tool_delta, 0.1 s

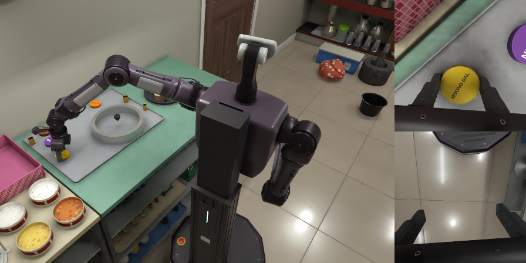R 424 1119 1096, 0 100 0, -86 0 51, 110. L -581 1029 968, -15 99 -2, -12 0 99, 58. Base. Camera 1851, 2 67 74, 100 -3 0

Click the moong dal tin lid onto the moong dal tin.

R500500500 L501500494500500500490 B500500500
